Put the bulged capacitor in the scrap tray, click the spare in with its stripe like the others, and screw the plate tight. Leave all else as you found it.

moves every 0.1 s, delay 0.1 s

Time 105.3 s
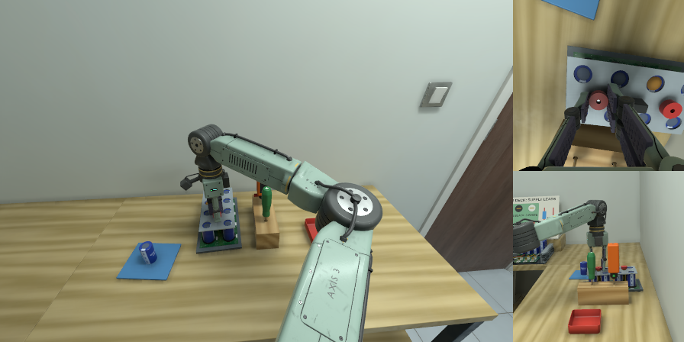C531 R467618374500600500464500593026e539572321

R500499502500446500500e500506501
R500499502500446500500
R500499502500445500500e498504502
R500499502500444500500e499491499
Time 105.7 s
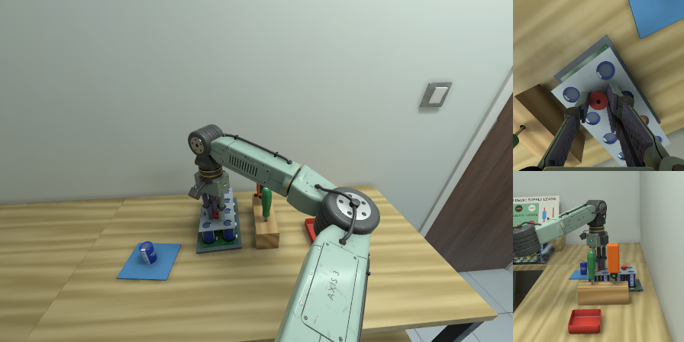C531 R467618374500600500404500529026e539575321

R500499502500444500500e500490498
R500499502500445500500
R499499502500446500500e498504502
R499499502501446500500
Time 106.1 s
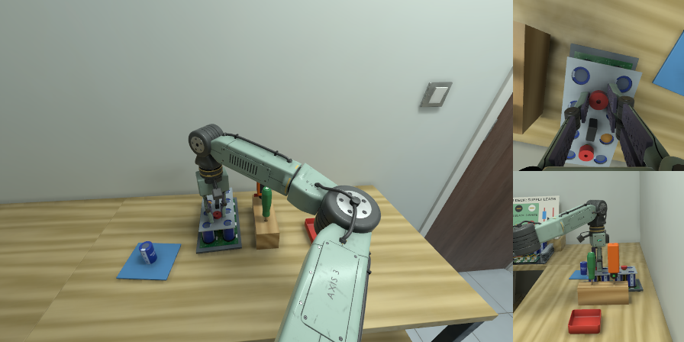C531 R467618374500600499409500459026e539573321

R499499502501445501500e501503500
R499499502500445501500e500490498
R499499502500445501500
R499499502501444501500e499501501
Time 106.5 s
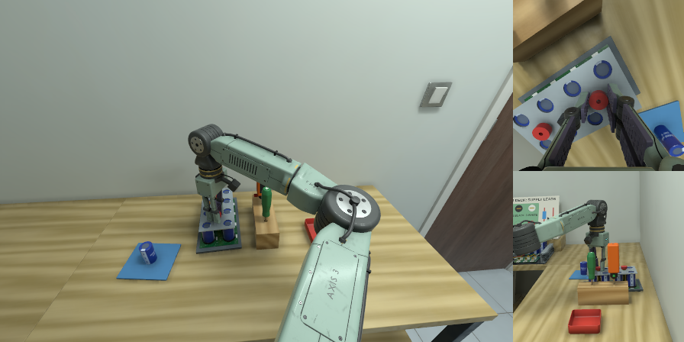C531 R467618374500600499468500405026e538573321

R499499501500444501500
R499499501500445501500e500505501
R499499501500444501500e499496500
R499499501500445501500e499491499
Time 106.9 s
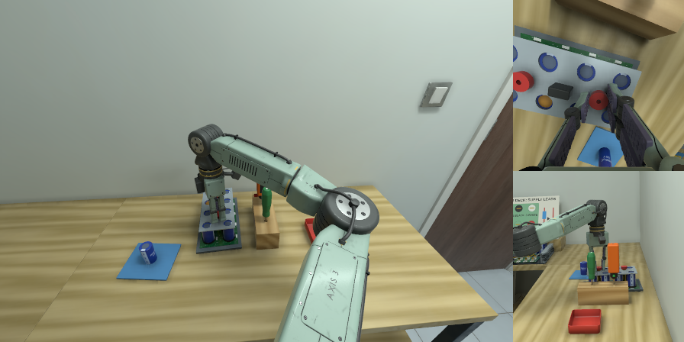C531 R467618374500600500547500412026e538575321

R499499501500445501500e501498499
R499499501500446500500
R499499501500446500500e498504502
R499499501500445500500
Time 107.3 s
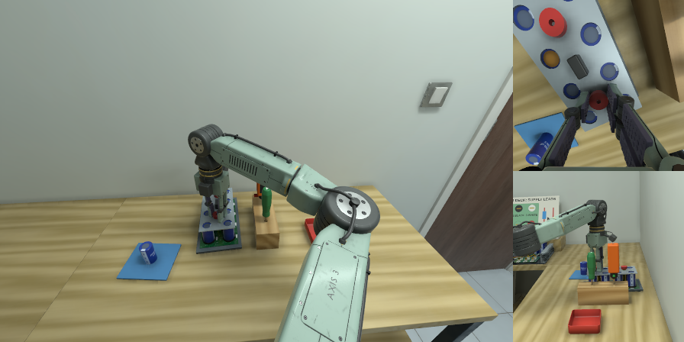C531 R467618374500600500596500473026e538574321

R500499501500444500500e500506501
R500499501500444500500
R500499501500448500510e499504501
R500499501500465500509
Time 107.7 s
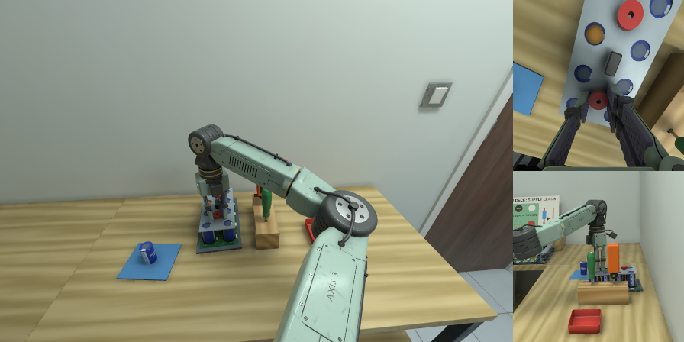C531 R467618374500600500585500552026e538577322

R500499501500486500500
R499500500500496500500
hold
hold
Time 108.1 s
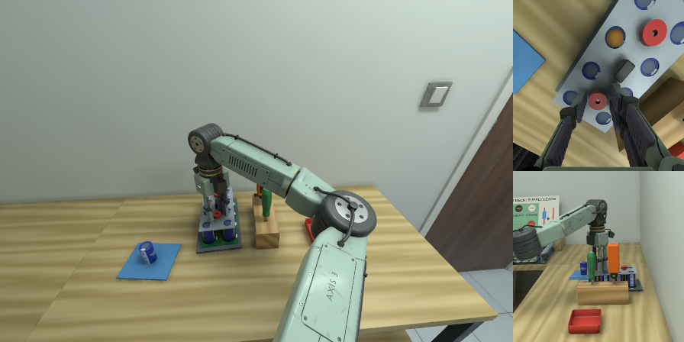C531 R467617374500600500572500570035e538577322

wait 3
R500500500500523500500
R500500500500545500500e501485497
R500500500500554500500e503476494
R501499500500555500500e502480495
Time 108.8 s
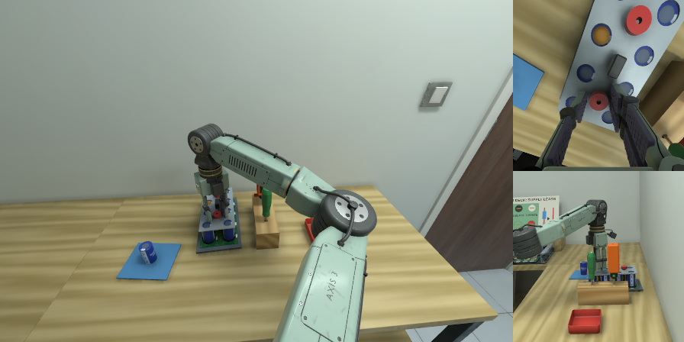C531 R467618374500600500594500533035e538571321

R500500500500554501500
R500500500500554500500e501492497
R500500500500555500500e500489497
R500499500500555500500
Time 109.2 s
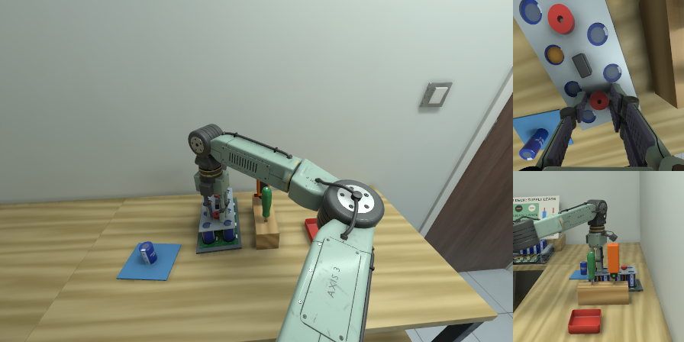C531 R467618374500600500593500463035e538569320

R500500500500555500500e500490497
R500501501500554500500
R500499500500554500500
R500500500500554500500
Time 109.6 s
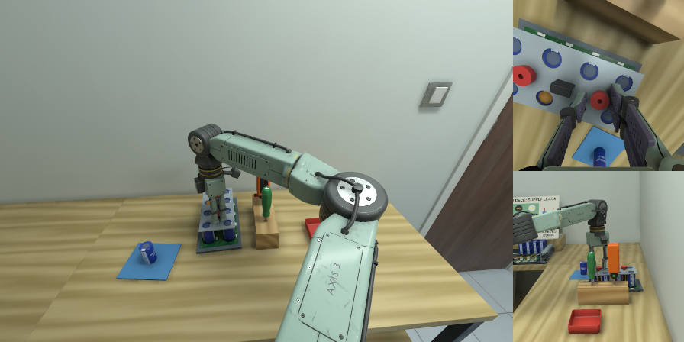C531 R467618374500600500527500404035e538564319

R500500500500555500500
R500500500500554500500e499489497
R500500500500555500500
R500500500500554500500e498487496
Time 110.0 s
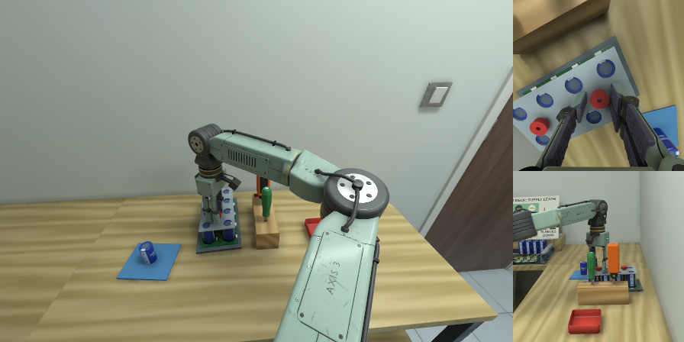C531 R467618374500600500456500410035e538561318

R500500500500554500500
R500499500500554500500e500498499
R500499500500554500500e502508502
R500500500500554500500
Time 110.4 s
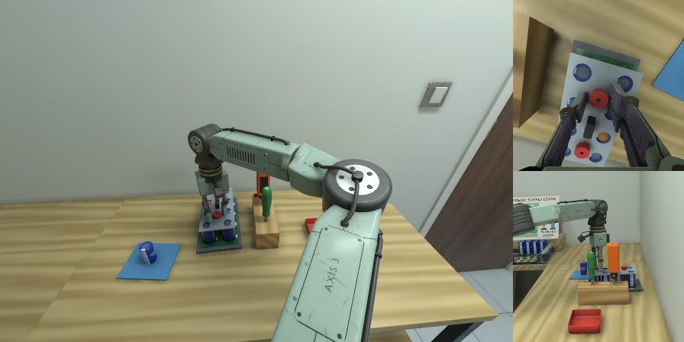C531 R467617374500600500404500471035e537558317

R500501500500555500500
R500500499500555500500e501502500
R500500500500555500500
R500500500500555500500
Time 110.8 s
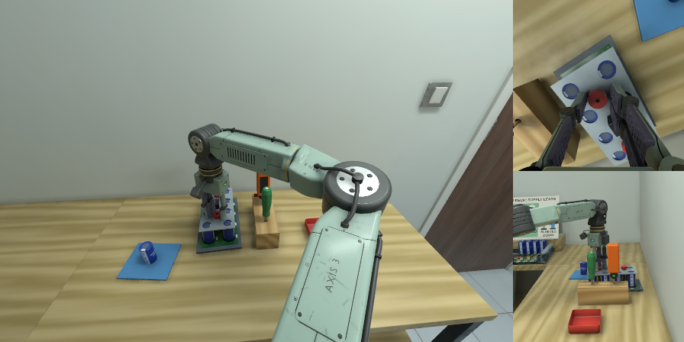C531 R467617374500600500413500550035e537559318

R500500500500554500500e501502500
R500500500500555500500
R500500501500555500500
R500500500500551500482e498488497
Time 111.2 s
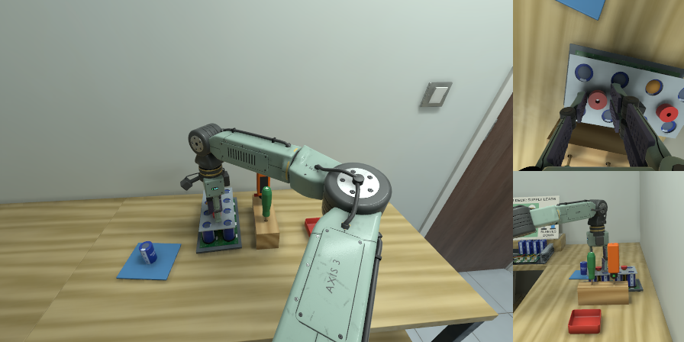C531 R467617374500600500487500599035e537558317

R500500499500534500500
R500500500500513500500
hold
R500500501501501500500
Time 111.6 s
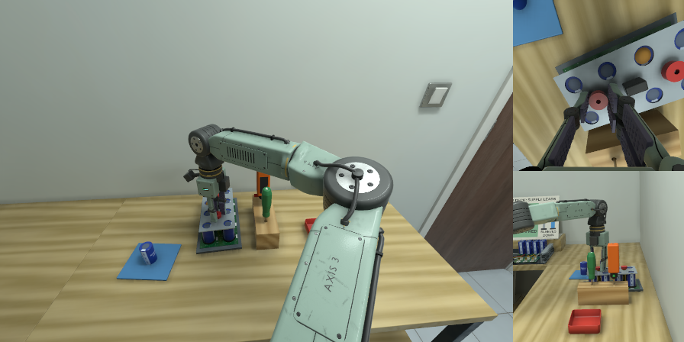C531 R467618374500600499528501596027e537556317

hold
hold
R500500501500477500500
R500500501500454500500e502511503
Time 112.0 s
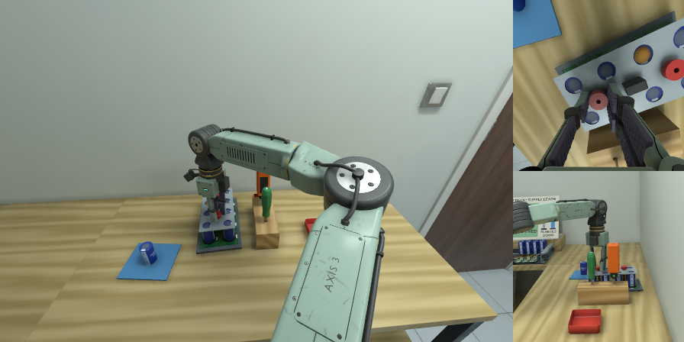C531 R467618374500600500529500596026e537556317

R500500501500445500500
R500500502500445500500e501512504
R500500502500444500500
R500500502500445500500e501511503
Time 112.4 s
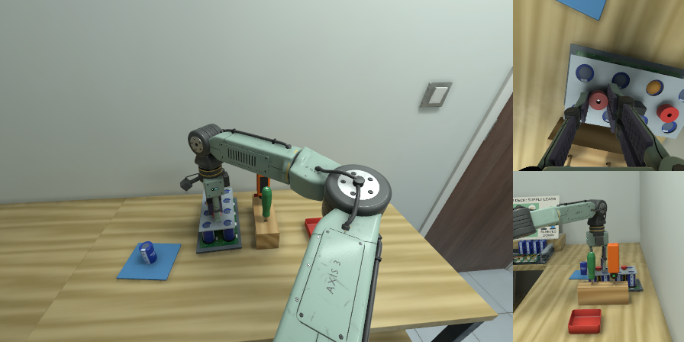C531 R467617374500600500458500591026e538561318

R500500502500445500500
R500500502500444500500e501512503
R500500502500445500500
R500500502500445500500e499508503
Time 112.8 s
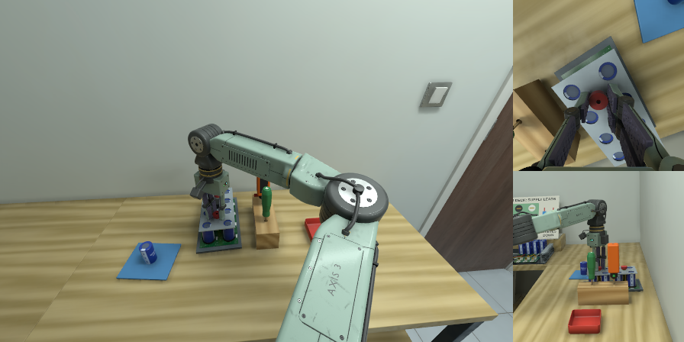C531 R467617374500600500405500531026e539566319

R500500503500445500500
R499500503501445500500e500508502
R499500502501445500500
R499500502501445501500e500508502
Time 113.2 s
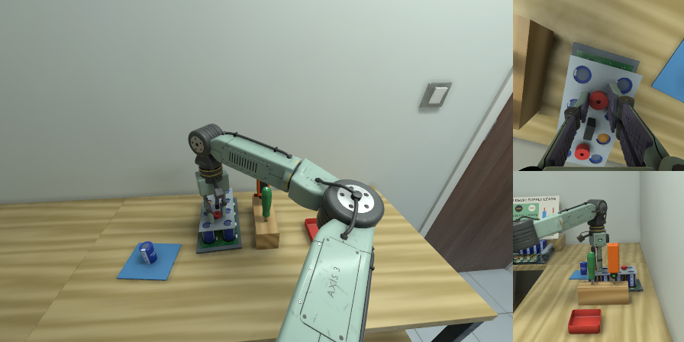C531 R467618374500600499418500443026e538571321

R499500502500445501500
R499500502500444501500e499507502
R499500502500444501500
R499500502500445501500e500507501
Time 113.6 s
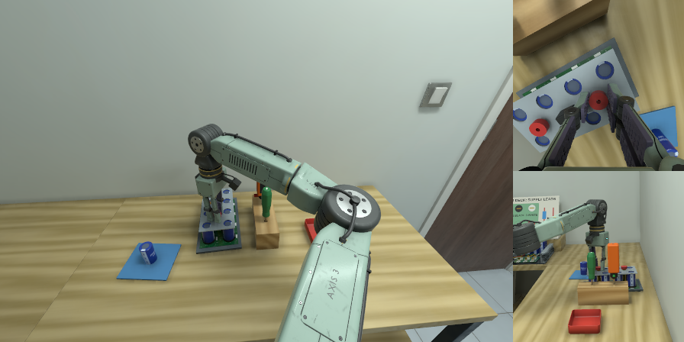C531 R467617374501600500485500401026e538574321

R499500501500445501500e499502501
R499500501500444501500e501492498
R499500501500444501500e500494499
R499500501500444501500
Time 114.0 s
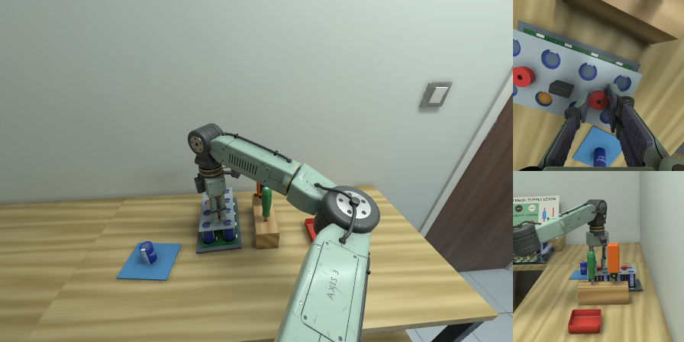C531 R467617374501600500553500415026e538573321

R499500501500445500500e499507502
R499500501500444500500
R499500501500444500500e499496500
R499500501500445500500e500489498
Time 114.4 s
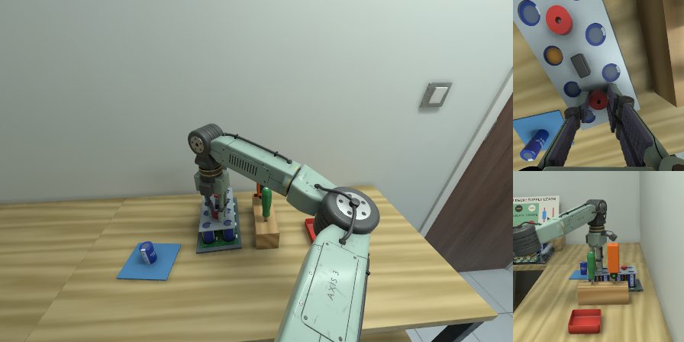C531 R467617374500600500598500481026e538575322

R500500501500445500500
R500500501500449500510e499502501
R500500501500467500509
R500500501500485500500
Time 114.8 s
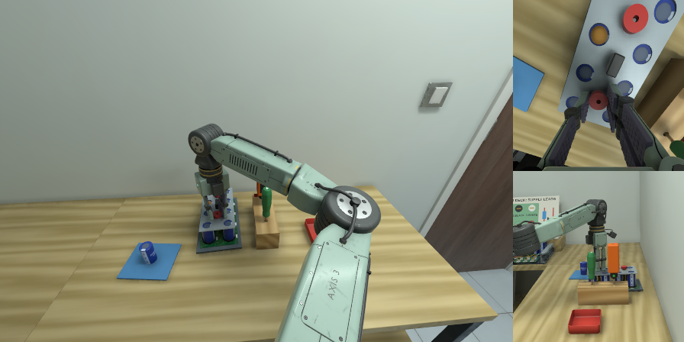C531 R467617374500600500583500556027e539573321

R500500500
hold
hold
hold
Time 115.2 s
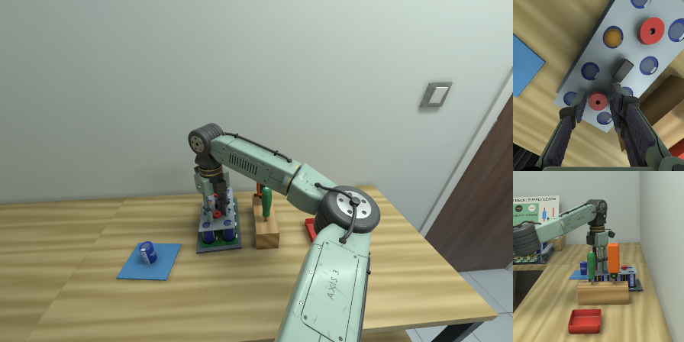C531 R467617374500600500574500567035e538573321

hold
R500500500500522500500
R500500500500545500500e500494499
R500500500500554500500
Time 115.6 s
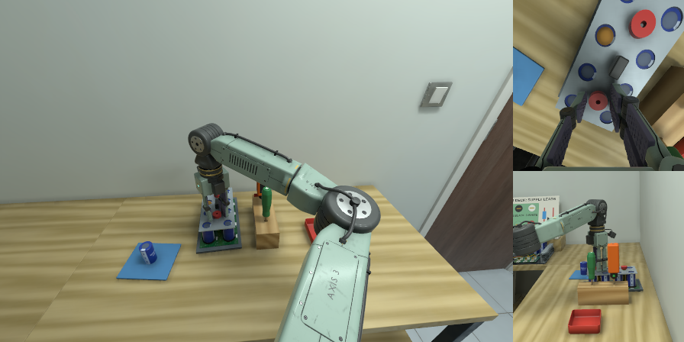C531 R467617374500600500588500548035e538573321

R500500500500553500500e499492499
R500500500500554500500
R500499500500555500500e501491497
R500500500500554500500
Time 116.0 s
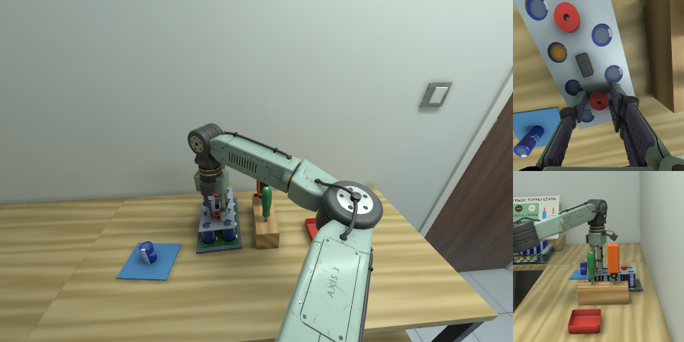C531 R467617374500600500592500460035e538569320

R500500500500554500500e500489497
R500500500500554500500
R500500500500554500500e500489497
R500500500500554500500
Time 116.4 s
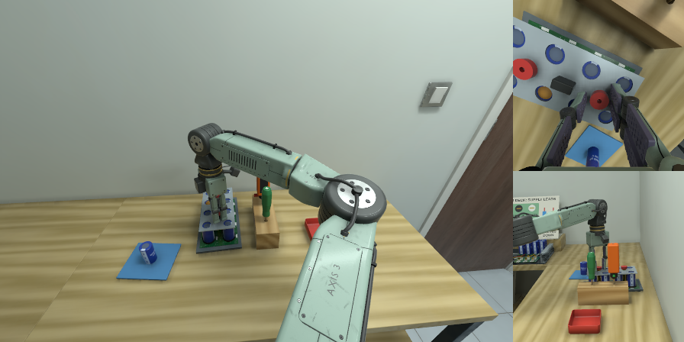C531 R467617374500600500543500410035e538566320

R500499500500555500500e499489497
R500500500500554500500
R500500500500553500500e499488496
R500500500500555500500
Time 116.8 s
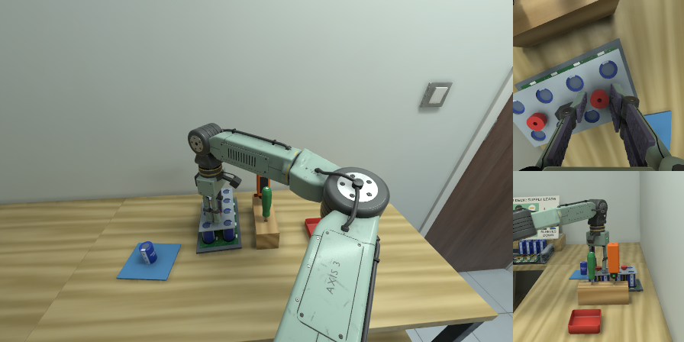C531 R467617374500600500455500411035e538560318

R500500500500555500500
R500500500500554500500e500500500
R500500500500554500500
R500500500501554500500e501501500
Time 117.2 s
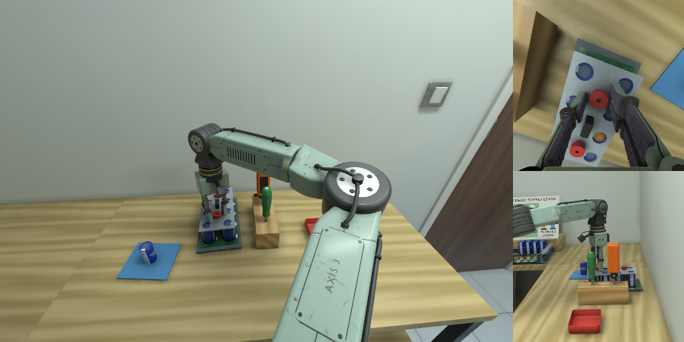C531 R467617374500600500407500462035e537559318

R500500500501555500500
R500500500500555500500
R500500500500553500500e500502501
R500500500500553500500
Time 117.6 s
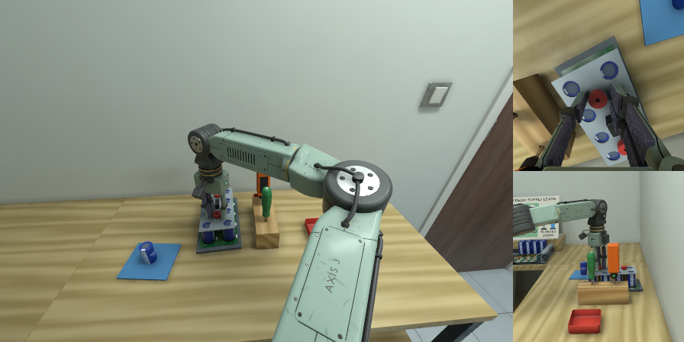C531 R467617374500600500409500542035e537558317

R500500500500554501500
R500500500500555500500e500501500
R500500500500554500500e501505501
R500500500500554500500
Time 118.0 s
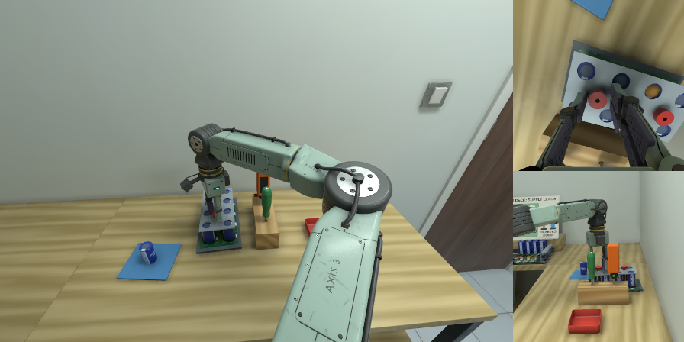C531 R467617374500600500469500595035e537558318

R500500500500550500482
R500500500500533500500
R500500500500514500500
hold
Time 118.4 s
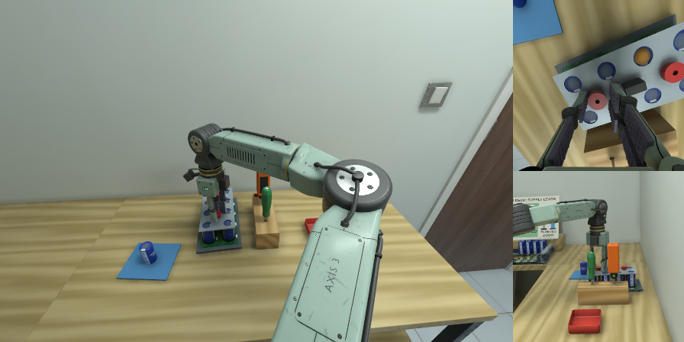C531 R467617374500600500528500596027e537557317

hold
hold
hold
R500500501500477500500e501502500
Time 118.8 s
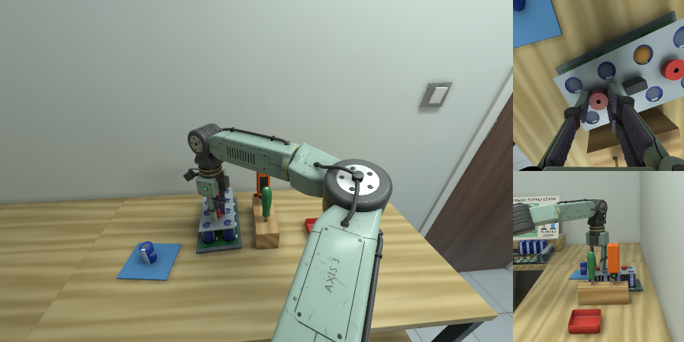C531 R467617374500600500529500596026e537557317

R500500501500455500500
R501500501500447500500e503512503
R501500502500445500500
R501500502500444500500e502512503
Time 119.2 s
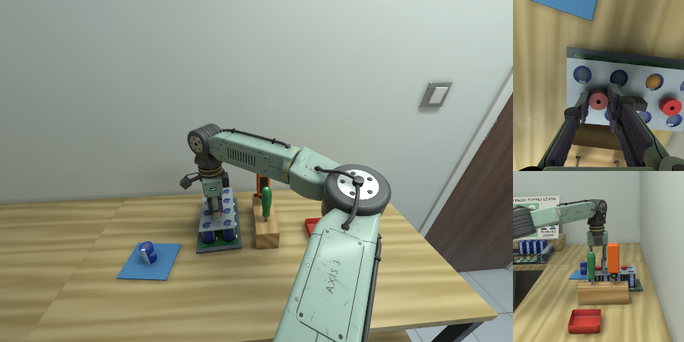C531 R467617374500600500467500594026e538560318

R500500502500445501500
R500500502500444500500e500510503
R500500502500444500500
R500500502500444500500e499508503
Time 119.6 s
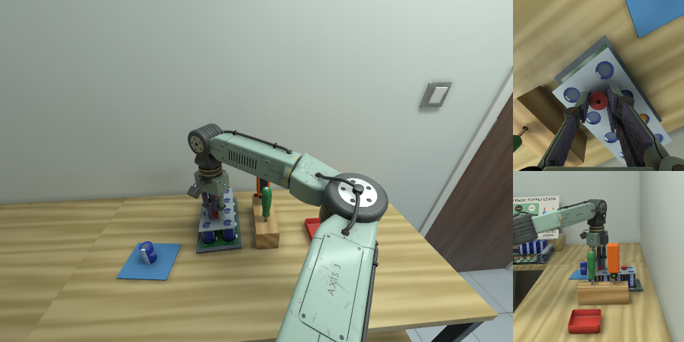C531 R467617374500600500409500541026e538565319

R500500502500445500500
R500500502501444500500
R499500503501445500500e500508502
R499500502500445500500
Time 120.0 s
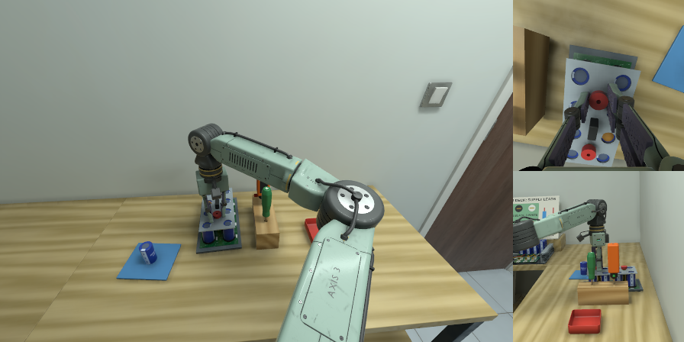C531 R467617374500600500412500452026e538570321

R499500502500444501500e499507502
R499500502500445501500
R499500502501444501500e499507502
R499500502501444501500
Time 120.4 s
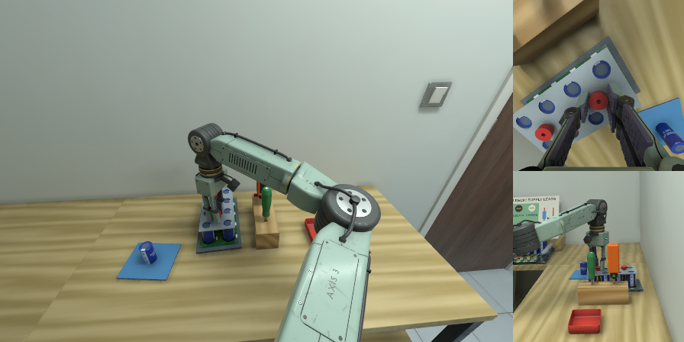C531 R467617374501600499465500407026e538573321

R499500502500444501500e499501501
R499500501500445501500e501492498
R499500501500445501500e500494499
R499500501500444500500
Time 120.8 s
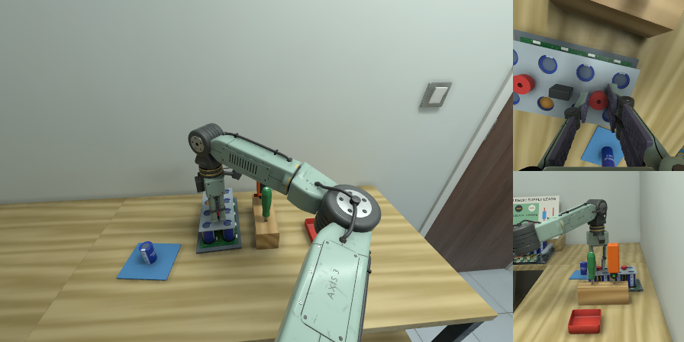C531 R467617374500600500553500415026e538572321

R499500501500445501500e500506501
R499500501500444501500
R499500501500444500500e501498499
R499500501500444500500e500489498
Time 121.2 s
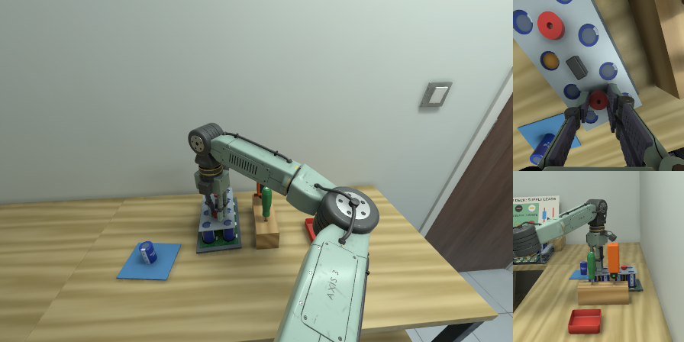C531 R467617374500600500596500471026e538574322

R499500501500445500500
R500500501500445500500e501504500
R500500501500448500510
R500500501500466500509
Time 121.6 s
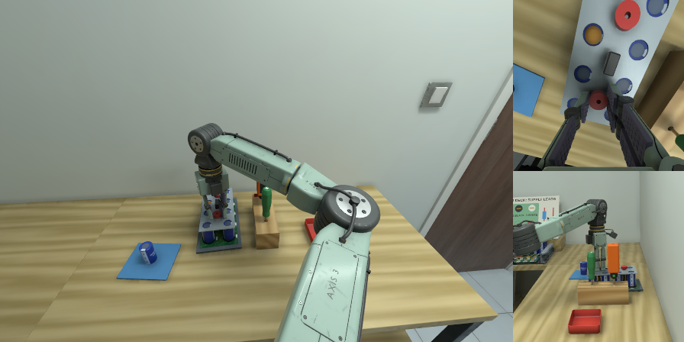C531 R467617374500600500587500549026e538573321

R500500501500485500500
hold
hold
hold
hold
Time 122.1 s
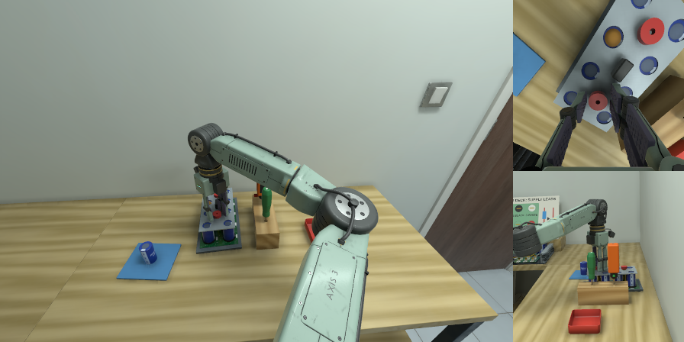C531 R467617374500600500574500567035e538575322

R500500500500523500500e500495499
R500500500500545500500
R500499500500553500500e501492498
R500499500500554501500
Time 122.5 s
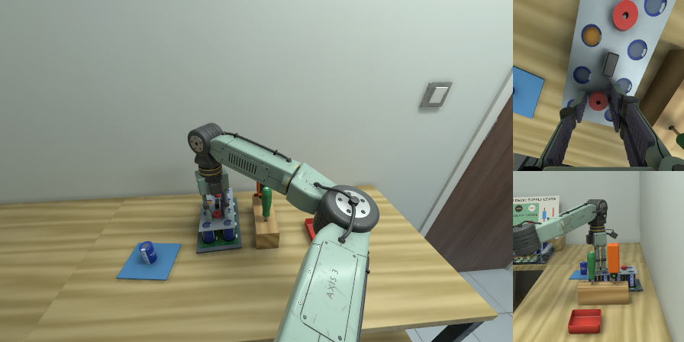C531 R467617374500600500595500530035e538573321

R500500500500555500500e501490497
R500501500500555500500
R500499500500555500500e500491498
R500500500500555500500
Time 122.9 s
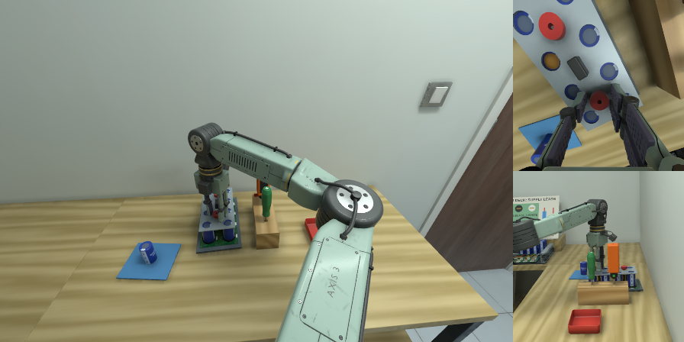C531 R467617374500600500587500451035e538570320

R500500500500554500500e500489497
R500500500500553500500
R500499500500554500500e500490497
R500500500500554500500
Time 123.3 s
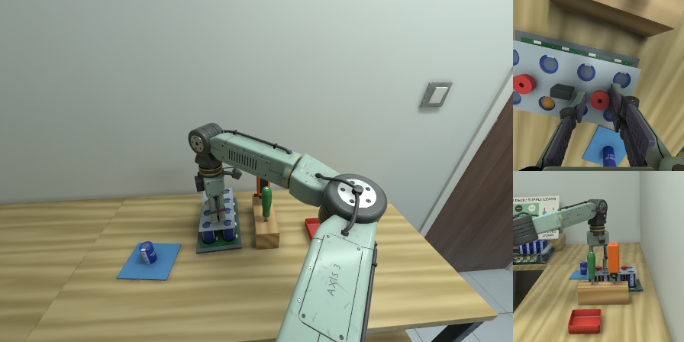C531 R467617374500600500524500403035e538566319

R500500500500554500500e499489497
R500500500500554500500
R500499500500554500500e498486496
R500500500500554500500
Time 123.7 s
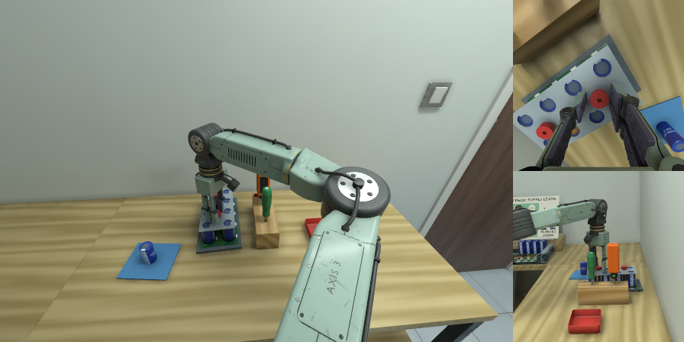C531 R467617374500600500445500416035e538561318

R500500500500554500500e499496499
R500500500500555500500e501502500
R500500500500554500500
R500500500500555500500e500500500
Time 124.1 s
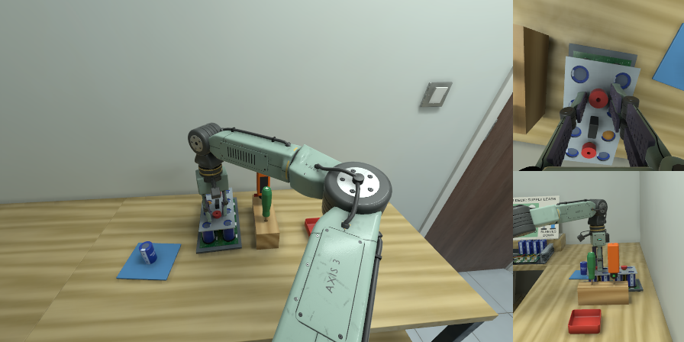C531 R467617374500600500402500482035e537559317

R500500500500555500500e501502500
R500500500500555500500
R500500500500553500500e500499500
R500500500500554500500e501502500
